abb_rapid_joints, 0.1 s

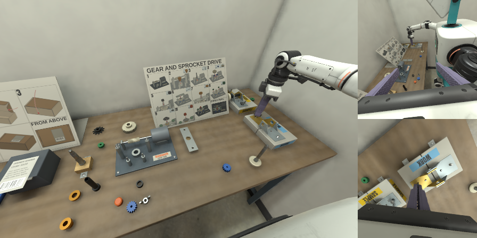R joints 92 61 -100 56 -84 84 126, 510 -553 927, 0 1 -100, -74 67 1, 3. L joints 97 120 -61 124 -16 87 -54, 222 280 1244, 22 -86 -45, -97 -24 -2, 128. Torso joints 387. Base. Head -17 43. Camera 148 -24 1360, 69 -22 -69, -30 -95 0
T_ROB_R: MoveAbsJ [92.5,61.4,-100.3,55.8,-84.0,84.1,125.8], vmax, fine, tool0;
T_ROB_R: g_MoveTo 3.0;
T_ROB_L: MoveAbsJ [97.1,119.6,-61.1,123.5,-16.3,86.8,-53.8], vmax, fine, tool0;
T_ROB_L: g_MoveTo 128.0;
Set_torso [386.5];
Set_base [0.0,0.0,0.0];
Set_head [-17.3,43.4];

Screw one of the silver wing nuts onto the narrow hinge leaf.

T_ROB_R: MoveAbsJ [92.2,61.2,-100.2,55.5,-84.4,83.9,141.4], vmax, fine, tool0;
T_ROB_R: g_MoveTo 43.0;
T_ROB_L: MoveAbsJ [97.1,119.5,-61.1,123.5,-16.3,86.8,-53.7], vmax, fine, tool0;
